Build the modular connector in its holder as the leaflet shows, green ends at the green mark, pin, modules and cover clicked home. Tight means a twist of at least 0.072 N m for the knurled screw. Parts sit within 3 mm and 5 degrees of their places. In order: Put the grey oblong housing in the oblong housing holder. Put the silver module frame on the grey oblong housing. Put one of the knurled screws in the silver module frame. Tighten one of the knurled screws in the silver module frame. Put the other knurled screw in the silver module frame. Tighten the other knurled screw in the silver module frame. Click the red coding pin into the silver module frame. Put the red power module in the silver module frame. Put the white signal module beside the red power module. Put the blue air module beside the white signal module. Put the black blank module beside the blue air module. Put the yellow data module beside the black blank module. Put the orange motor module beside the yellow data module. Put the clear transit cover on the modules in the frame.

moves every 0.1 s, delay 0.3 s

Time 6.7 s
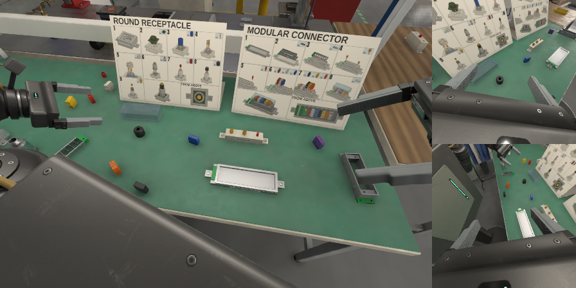C554 R544551295417554515520503598110e643552255 L417589352571550550551513415110e351530259 E527554

hold
R500499500 L500499500
R500496500e500496500 L500496500e500496500
R500491500e500491500 L500491500e500491500
R500486500e500486500 L500486500e500486500
R500483499e500483500 L500483499e500483500
R500479499e500479500 L500479499e500479500
R500476500e500476500 L500476500e500477500
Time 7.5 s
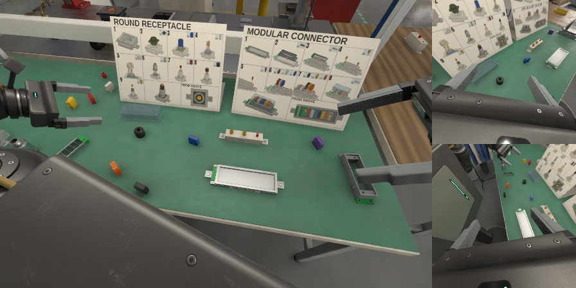C554 R544551295417554515520504598110e643551255 L417588352571550550551513415110e351529259 E527554

R500472500e500474501 L500472500e501475499
R500475500e500476501 L500475500e501477499
R500480500e500480500 L500480500e500481500
R500481500e500481500 L500481500e500481500
